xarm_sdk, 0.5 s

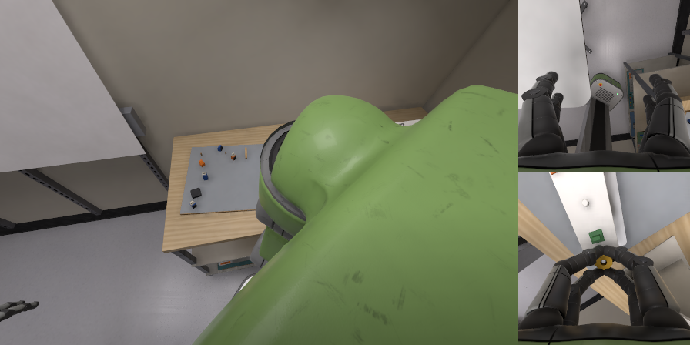R 77 -605 118, 0 0 -100, 6 -100 0, 0, tips 19 -5 145, 18 5 146, -18 6 146, -18 -5 146. L 515 322 201, 0 0 -100, 52 -85 0, 126, tips 18 74 147, 18 -74 147, -18 -74 147, -18 74 147. Base. Head -56 55. Camera 73 -61 778, 32 -47 -82, -83 -56 0
right.set_servo_cartesian([76.6, -605.5, 118.2, -179.8, 0.1, 3.2])
right.set_gripper_position(0)
right.move_thumb(19.0, -5.3, 145.5)
right.move_index(18.4, 5.4, 145.6)
right.move_middle(-18.4, 5.5, 145.7)
right.move_ring(-18.4, -5.4, 145.8)
left.set_servo_cartesian([514.9, 322.0, 201.4, 179.9, -0.1, 31.3])
left.set_gripper_position(850)
left.move_thumb(18.4, 74.0, 146.6)
left.move_index(18.4, -74.1, 146.5)
left.move_middle(-18.4, -74.1, 146.5)
left.move_ring(-18.4, 74.1, 146.5)
base.move(0.0, 0.0, 0.0)
head.move(-56.1, 55.0)

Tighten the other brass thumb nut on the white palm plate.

right.set_servo_cartesian([76.2, -606.1, 118.3, -179.7, 0.2, -49.3])
right.move_thumb(18.6, 9.0, 138.1)
right.move_index(18.4, -13.6, 134.9)
right.move_middle(-18.4, -16.0, 134.3)
right.move_ring(-18.4, 14.0, 134.3)
left.set_servo_cartesian([514.9, 321.8, 201.8, 179.9, -0.2, 31.3])
base.move(0.1, 0.0, 0.0)
